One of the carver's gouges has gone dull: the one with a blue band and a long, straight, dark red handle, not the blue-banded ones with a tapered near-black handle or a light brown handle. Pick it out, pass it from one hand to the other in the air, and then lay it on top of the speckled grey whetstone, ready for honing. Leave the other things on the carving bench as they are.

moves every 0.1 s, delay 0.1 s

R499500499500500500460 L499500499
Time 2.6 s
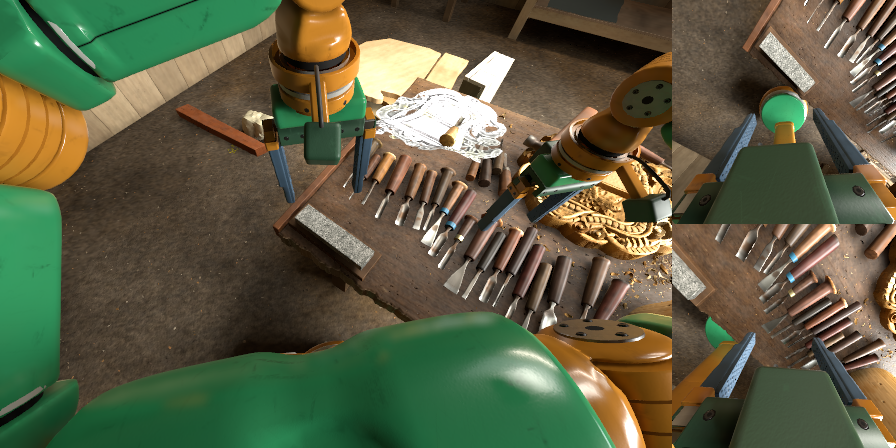C561 R574594304500600500598500518080e598543260 L497572304500600501598500518080e454521278

R499502500501501500460
R499505502502503500460
R497509505505507500478
R496515508507511501500
R495519510509513501500
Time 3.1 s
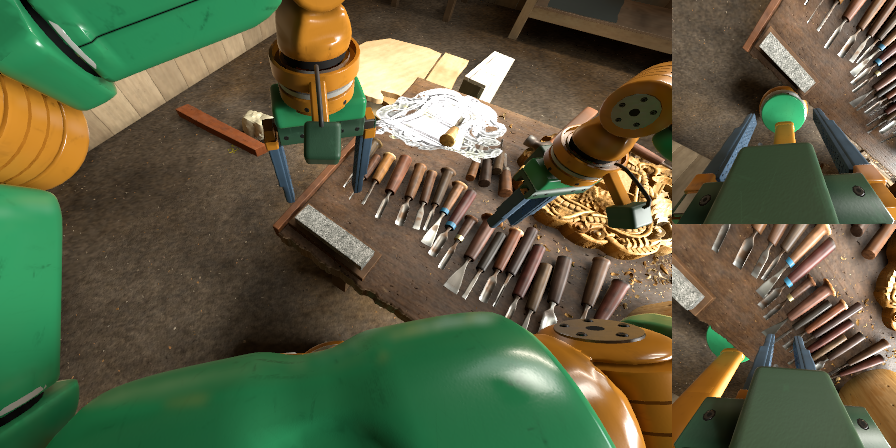C561 R573599307500600506600499508026e598540258 L497572304500600501598500518080e454521278

R494521512510514501500
R493521512510514500500
R494521512510514499500
R494521512510515499500
R494520511510515499500
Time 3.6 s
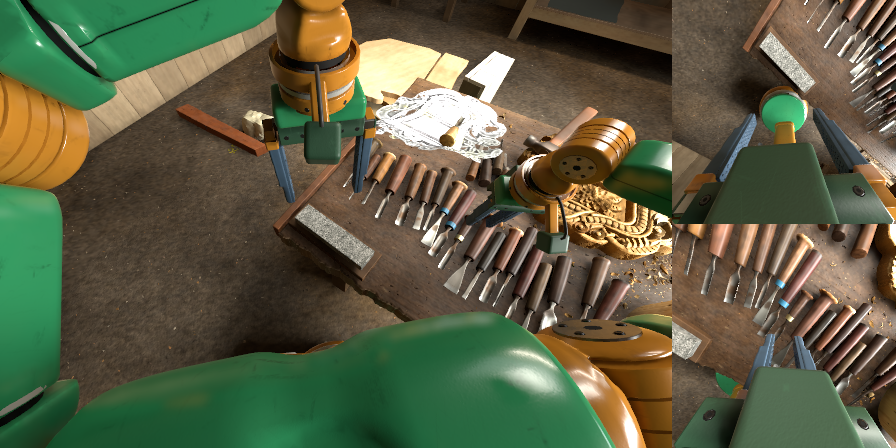C561 R571610314505597523598499481026e598544260 L497572304500600501598500518080e454521278

R494520512510514498500
R495521512509514497500
R497521511509515496500
R498521511509515496500
R500520511509514496500
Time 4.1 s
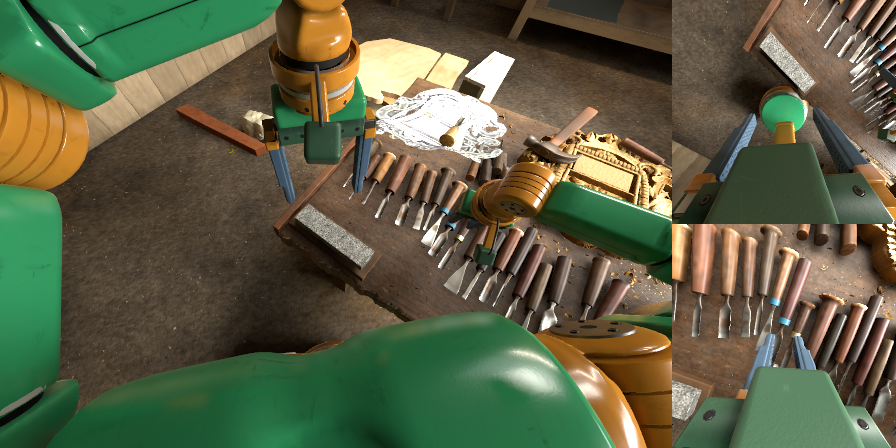C561 R569622321519591536589500455026e595562264 L497572304500600501598500518080e454521278

R502519511509514495500
R503515508507511496500
R503510505505507497500
R502505502502504498500
hold
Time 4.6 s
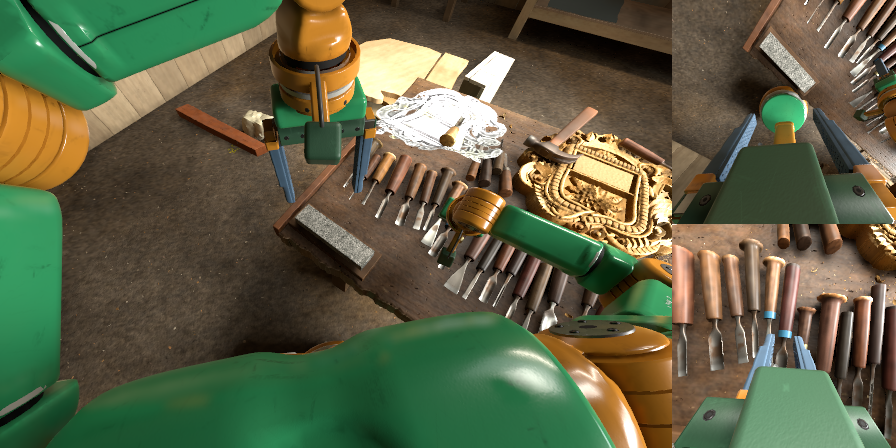C561 R571629325531586541580500440026e590573266 L497572304500600501598500518080e454521278

hold
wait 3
R500499498
hold
hold
hold
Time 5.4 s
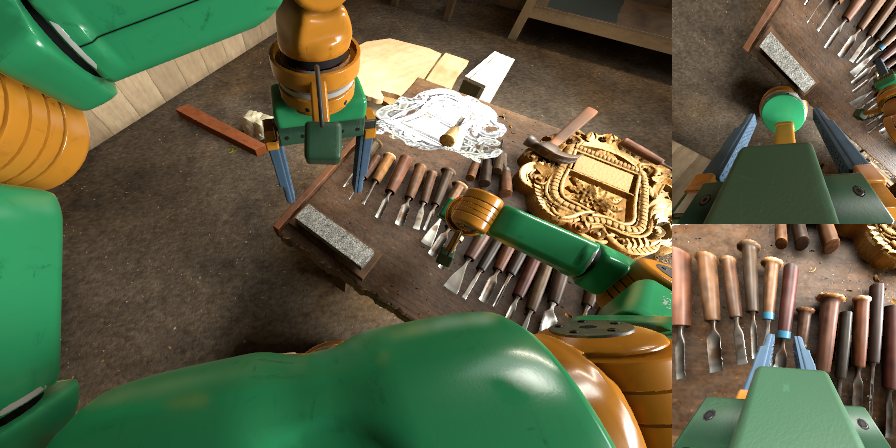C561 R571629325531586541580500440026e590573266 L497572304500600501598500518080e454521278

R501502501
R502504502
R504508504501501500500
R505511506
R505514506500501499500
R505514506500501499500
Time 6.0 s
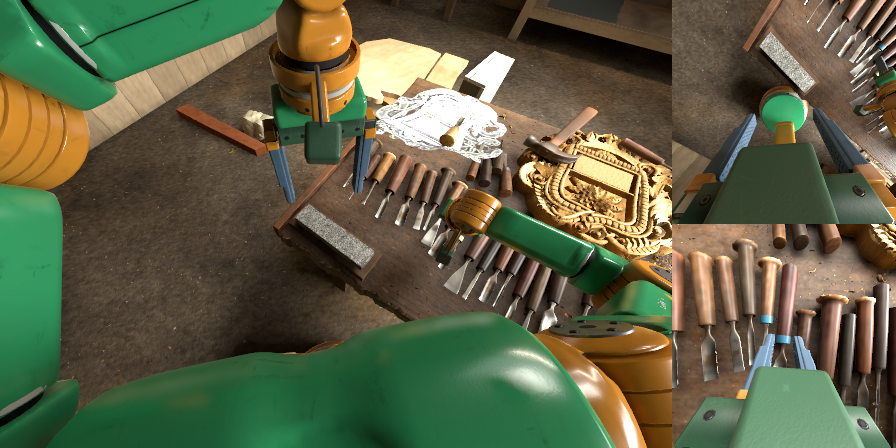C561 R573634327532586541579500439026e588575266 L497572304500600501598500518080e454521278

R504511505
R503508503
R502505501500501500500
R501502500
R500500500
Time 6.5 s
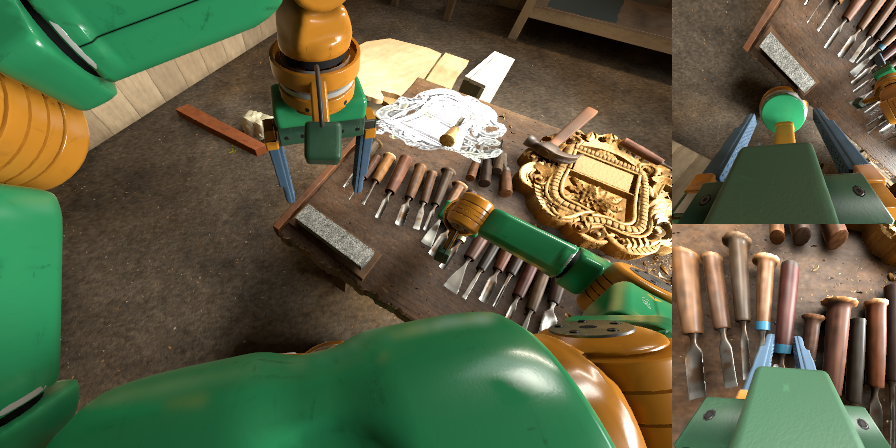C561 R575639330533586540578499438026e587577267 L497572304500600501598500518080e454521278

hold
hold
R499500499501500500474
hold
hold
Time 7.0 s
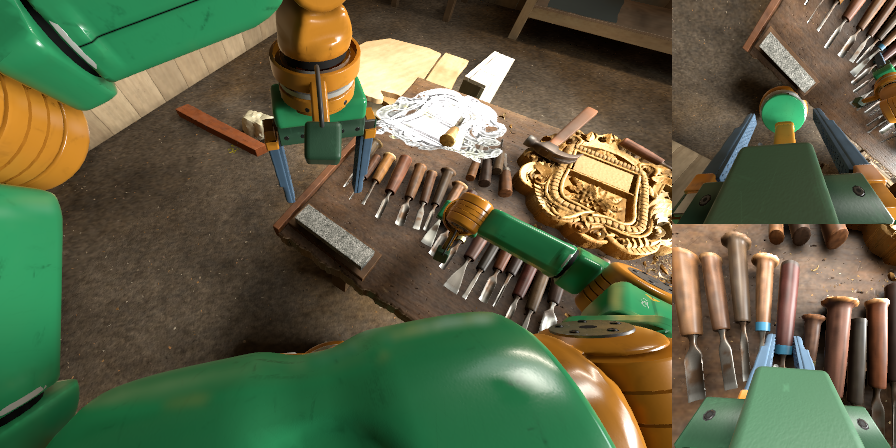C561 R575639330533585541578500438023e587577267 L497572304500600501598500518080e454521278

hold
R500499499 L499500499500500500466
R499497499 L500501500500498499500
R499493499 L500503501500496499500
R498485499 L500506504500494499500
R497477500500499500500 L501508506500492498500
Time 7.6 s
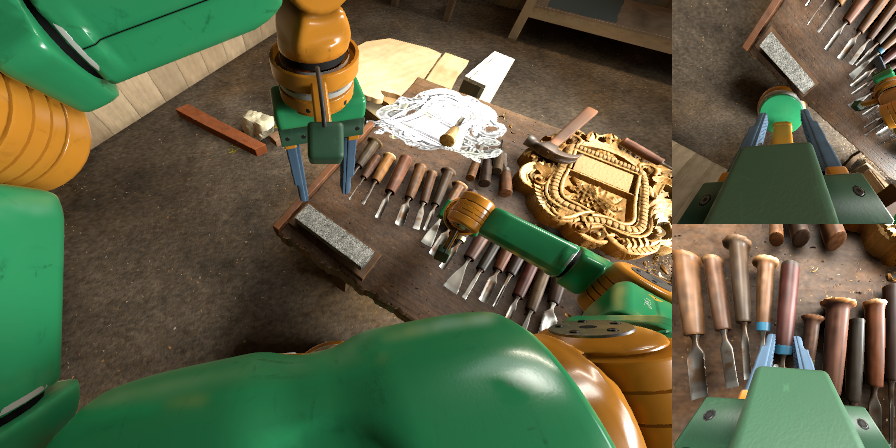C561 R575636330532585541578500438023e588576267 L498573305501600500597499524046e454522278

R495474500500494500500 L501509508501490497500
R492475499500489500500 L501509509501489497500
R489478499500485500500 L501509509501489498500
R487481500500483500500 L502509509501489498500
R485483499500482500500 L502509509501489497500
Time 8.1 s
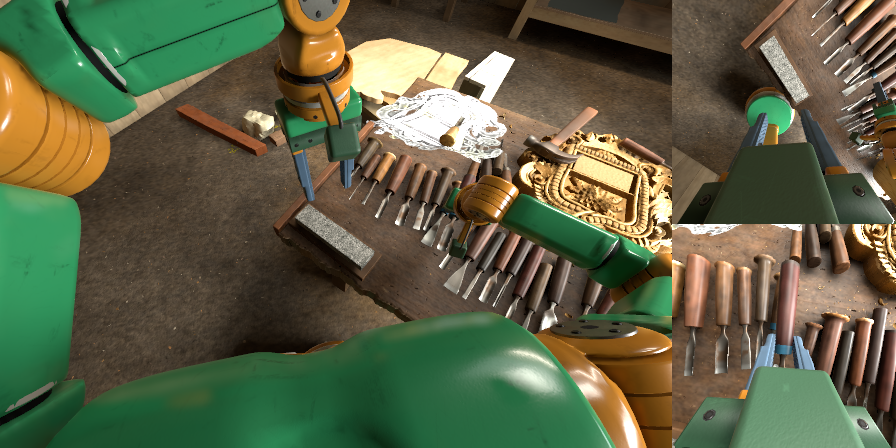C561 R570623330523586546590500456023e592568266 L499578310505600501591495542046e454525280

R483485498500481500500 L501509509501489497500
R481487498500481500500 L501508509501488497500
R480488498500481500500 L501508509501489498500
R480490498501482501500 L501509509502489498500
R479492497501482501500 L501509509502489498500
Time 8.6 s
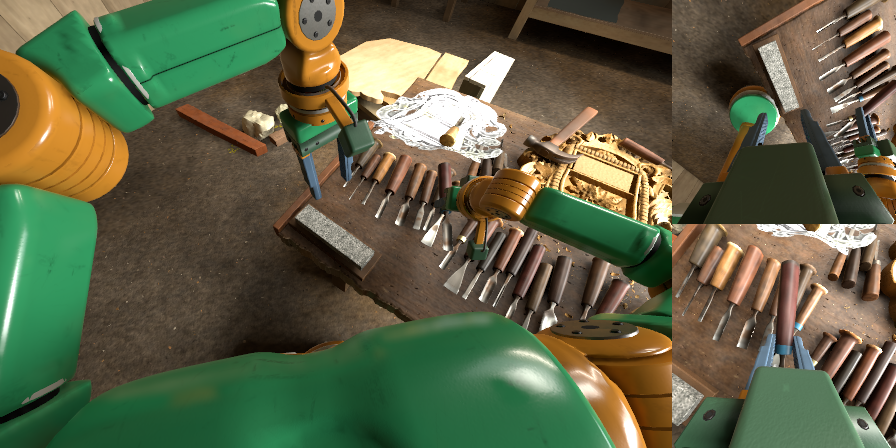C561 R560617329506586552599500489023e595561265 L500583316509599504579490560046e454528281

R478493497500481500500 L501509509501489497500
R477494497500481500500 L502509509501489497500
R477495496500482500500 L501509509502489498500
R477495496500482500500 L501509509502489498500
R477496496500481501500 L501509509502489498500
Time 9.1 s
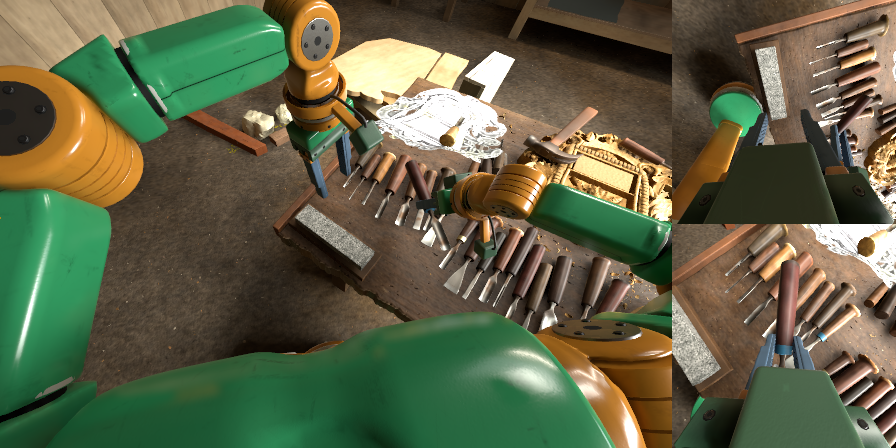C561 R548614328488586550597499524023e595561265 L501588321512599508565486575046e455531282

R477497496501481501500 L501510509502489498500
R477497496501482500500 L501510508502490498500
R477496495500482500500 L501510507502489498500
R477496495500481501500 L501510507503489498500e503501501
R477496495500481501500 L501510506503490498500
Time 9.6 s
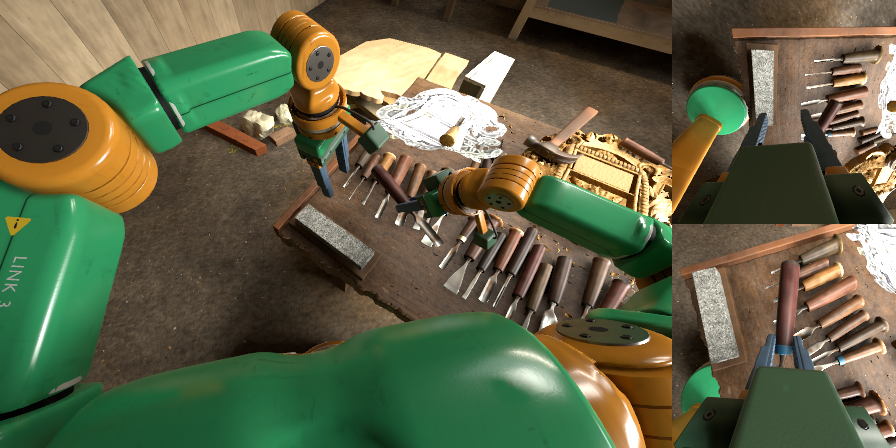C561 R536612326471586542583500556023e593564268 L502594326513598514548481586046e456534283

R478496496501482500500 L501508503502493499500
R478496495501482500500 L500505500501496499500
R478495495500481500500
R479494495500481500500 L499500499500499500500
R480492495500482500500
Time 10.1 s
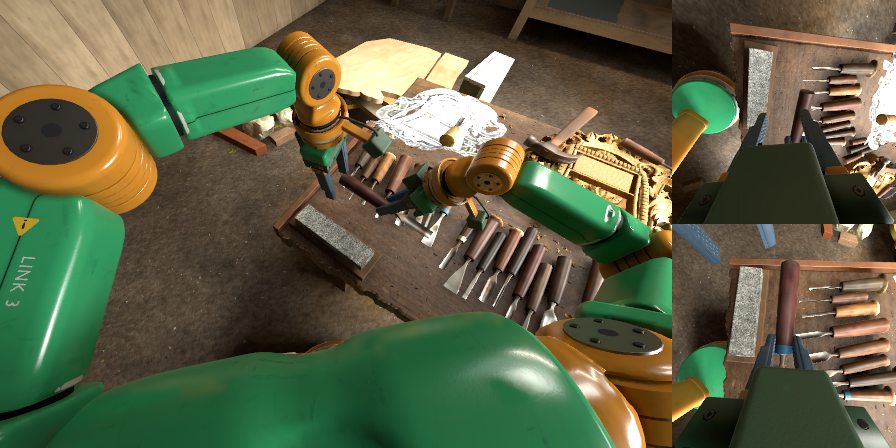C561 R525610324458586530558500582023e588568274 L502596327513598517541479589046e456534283

R482492495501484500500
R486494496501488501500
R491496497500492501500
R496497498
hold
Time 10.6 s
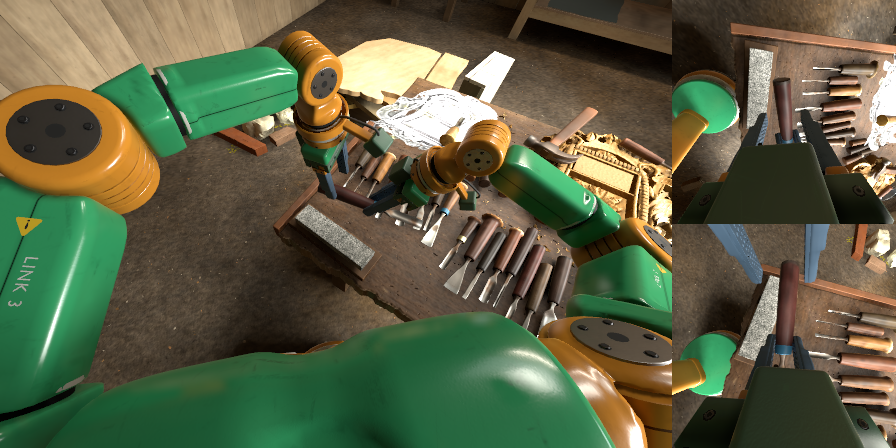C561 R519608322453586521541500591023e584570278 L503596327513598517541479589046e457534283

R499499499
hold
L499500499
hold
L499502499
L500505499
L500511500
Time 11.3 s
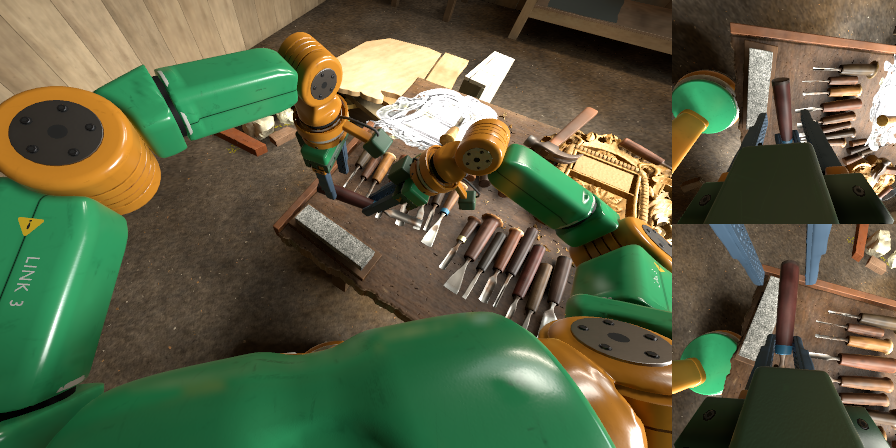C561 R518608322453586521541500591023e584570278 L503597328513598517541479589046e457535283

L500518502
L501521502
L501518502
L501513501
L500508500
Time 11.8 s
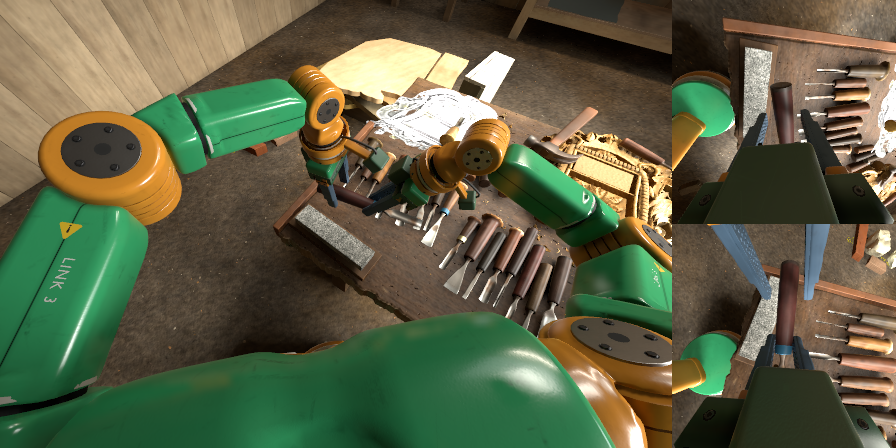C561 R518608322453586521541500591023e584570278 L503607329513598516541480589046e459541284

hold
L500501499
hold
hold
L499499498500500500460
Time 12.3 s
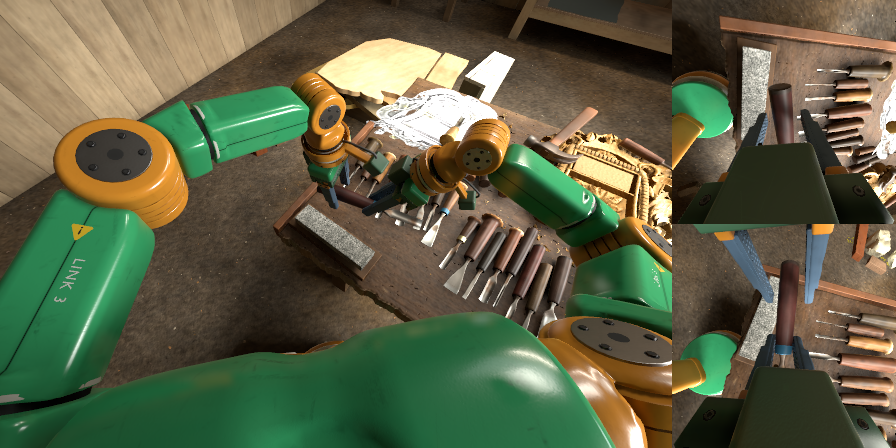C561 R518608322453586521541500591023e584570278 L504608329513598517541480589046e459542284

L499499498500500500460
L499500498501500500462
L499500499
hold
hold
hold
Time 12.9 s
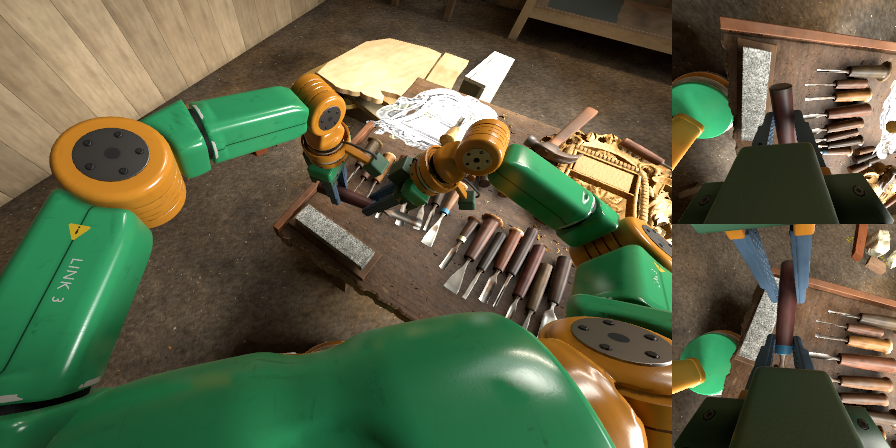C561 R518608322453586521541500591023e584570278 L503608329513598517541479589026e459541284

hold
L498499498
hold
hold
L499500498
hold
R500500499500500500515
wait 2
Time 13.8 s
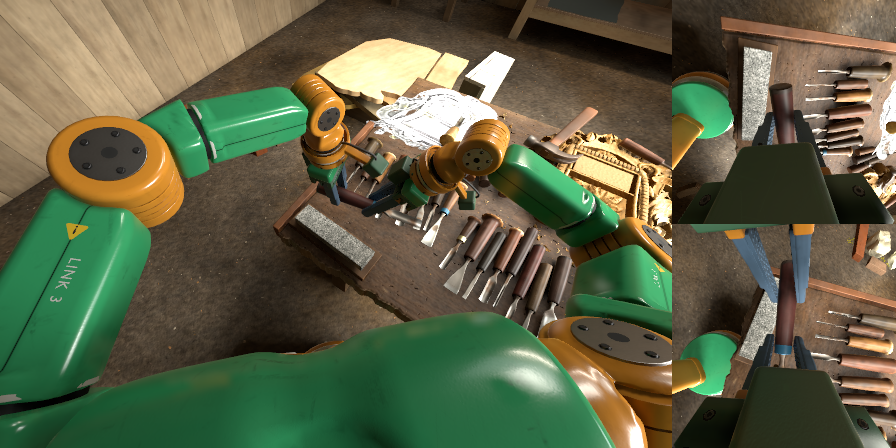C561 R518608322452585521541500591038e584570278 L503608329513598517541479589026e458541284

hold
R500499499500500500540
R503495498500500499540
R507489497500500499520
R514482497
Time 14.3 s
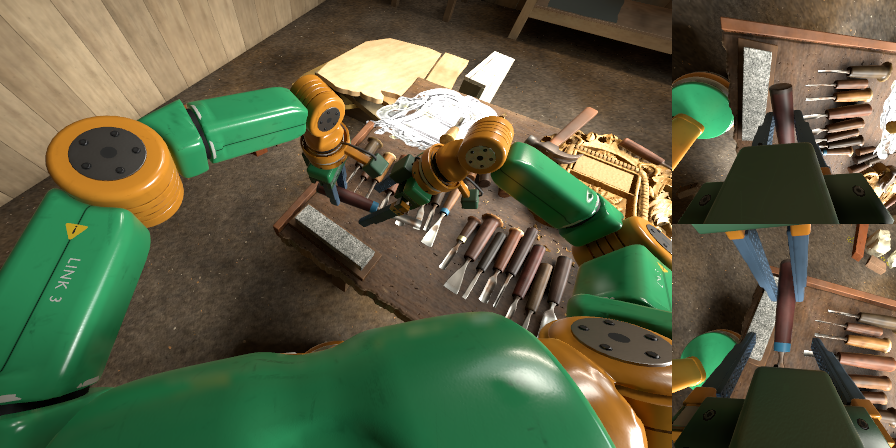C561 R520605322453586521541500591079e585568277 L503608329513598517541479589026e458541284

R523478497 L499500499
R530479500 L494504499500502499500
R535483503 L488509499500505499500
R536486504 L477515501500508500500
R533487504500501500500 L467520502500511500500
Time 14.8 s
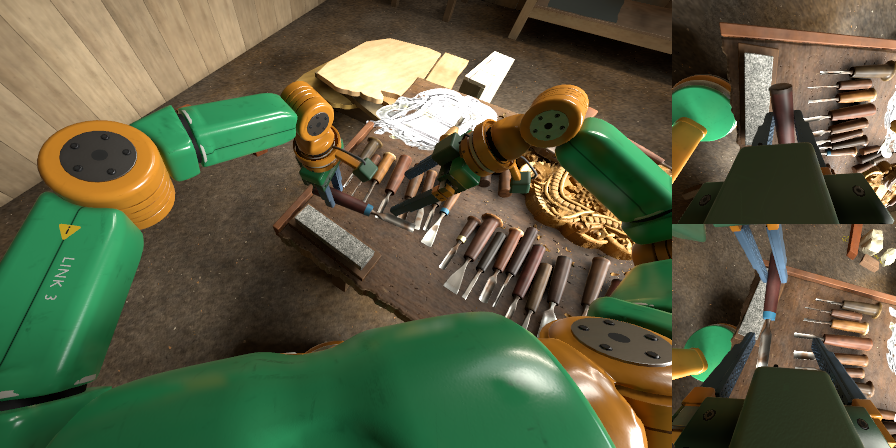C561 R536595322453586521540500592079e593559270 L498612330514598516547479586026e453543285

R525490503 L467525501500512500500
R515493501 L473526500500511500500
R508496499 L483523500500508500500
L491518499500506500500
L497512499
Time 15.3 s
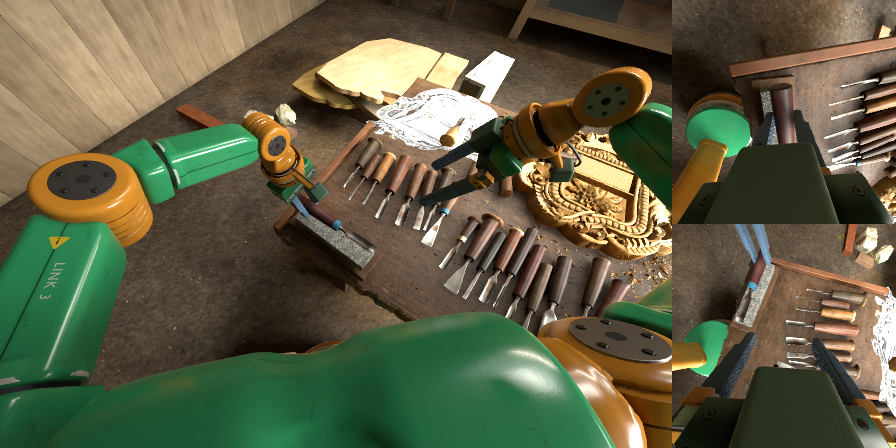C561 R544592323452585521541500591079e595555267 L486625331517598513561479576026e445552284

L499506499500502500500
L500502499
L500500498500500500500e502497500
hold
hold
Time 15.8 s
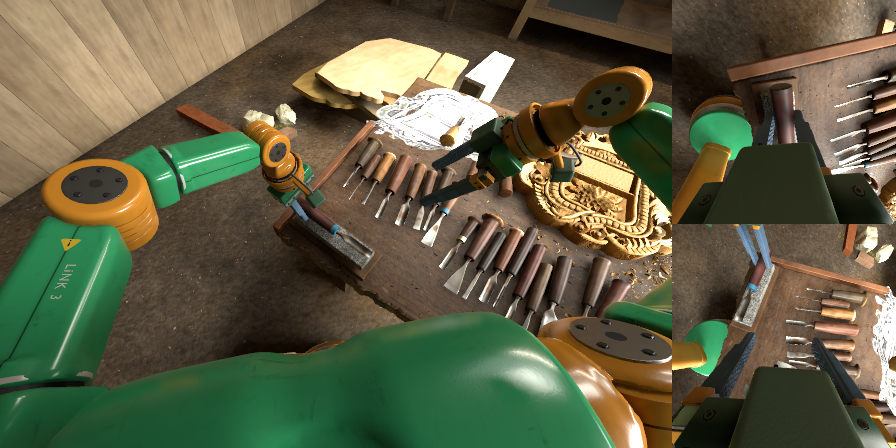C561 R544592323453586521541500591079e595555267 L486626331517598513563479575026e446552284

hold
L499501499
L499503499
L499504499
L499504499
L500504498
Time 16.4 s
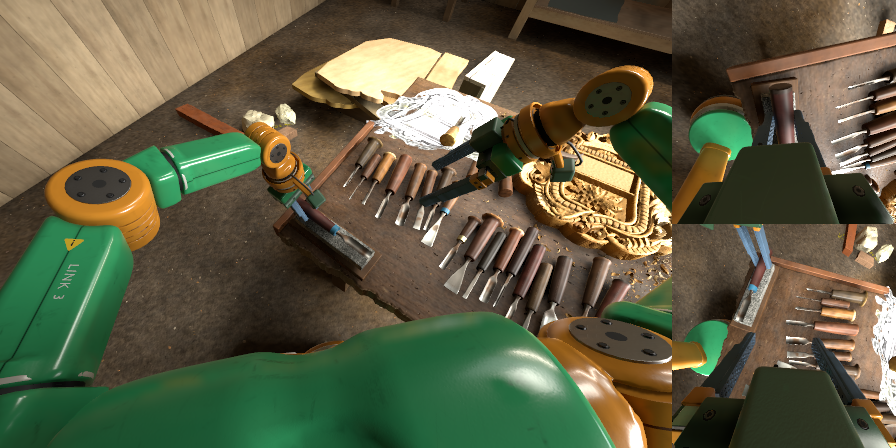C561 R544592323453586521541500591079e595555267 L486628331517598513562479575026e447553284

L500504498
L500504499
L499504499
L499500499
hold
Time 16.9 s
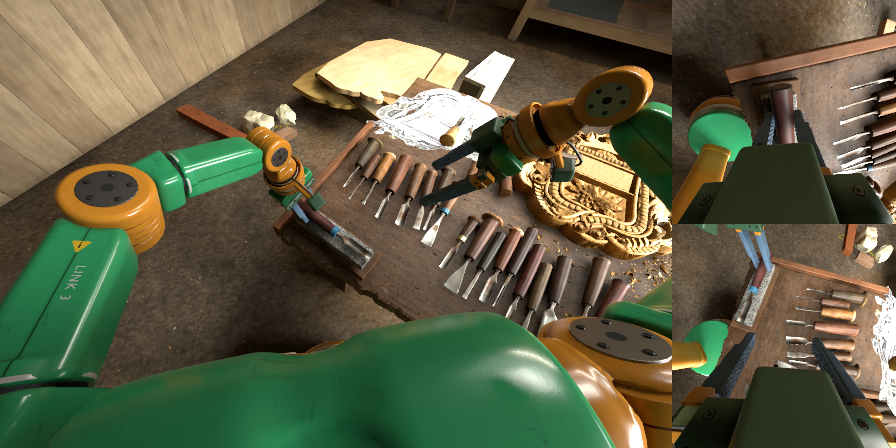C561 R544592324453586521541500591079e595555268 L486629331518598513562479575026e447554285

hold
hold
hold
hold
L500500499500500500510
L500500499500500500507
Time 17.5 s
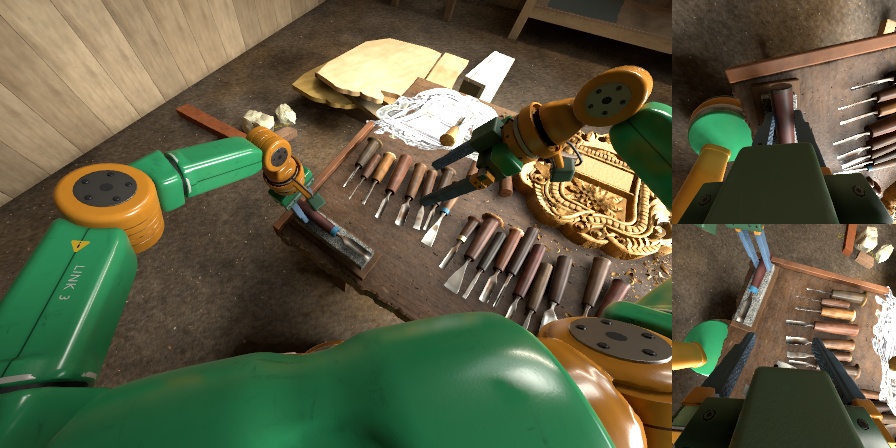C561 R544592323453586521541500591079e595555267 L486629331517598513563479575036e447554284

hold
L499499498
L499498498
L499496498
L498493498
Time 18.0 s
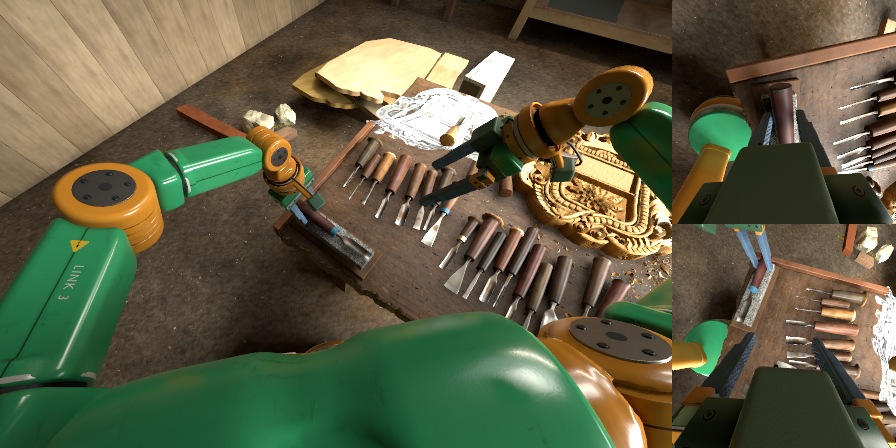C561 R544592323453586521541500591079e595555267 L486628331517598513563479575033e447553284

L496486496
L495478494
L493471492
L491467489
L490467487
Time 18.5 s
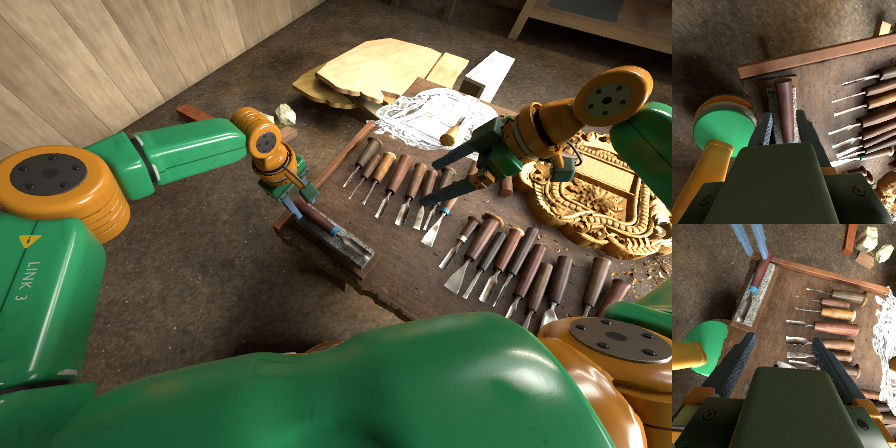C561 R544592323453586521541500591079e595555267 L483616328517598513562479575033e439545282

L490470488499500500540
L492478491499500500540
L496487494500500500540
L498494497500500500523
hold
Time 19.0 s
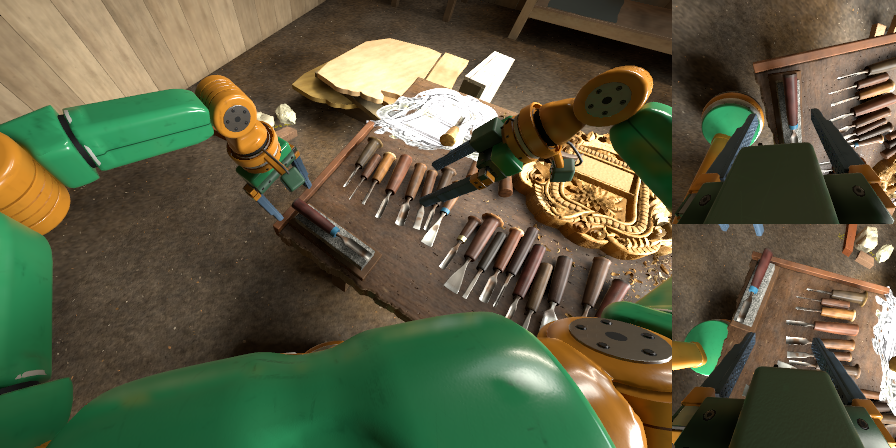C561 R544592323453586521541500591079e595555267 L480606324517598513562479575080e434539280

hold
hold
hold
hold
hold
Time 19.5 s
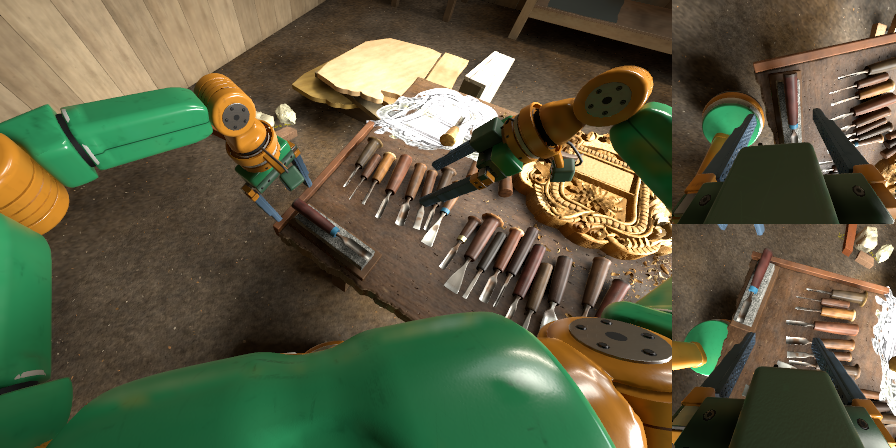C561 R544592323453586521541500591079e595555267 L480606324517598513562479575080e434539280

hold
hold
hold
hold
hold
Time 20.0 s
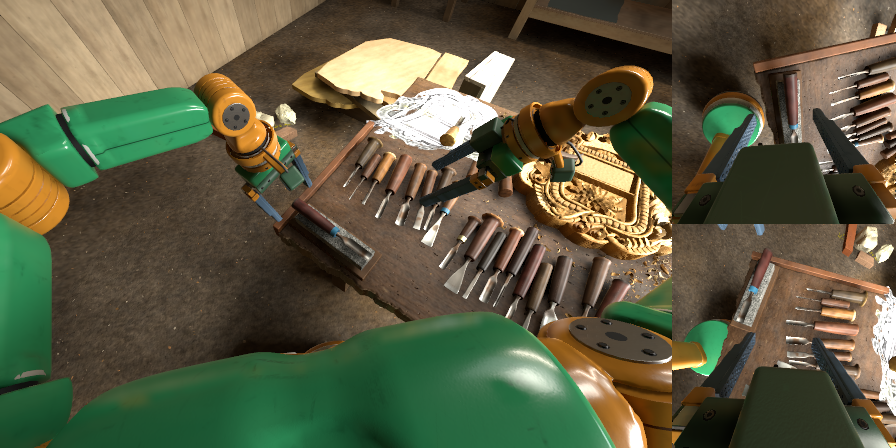C561 R544592323453586521541500591079e595555267 L480606324517598513562479575080e434539280

done
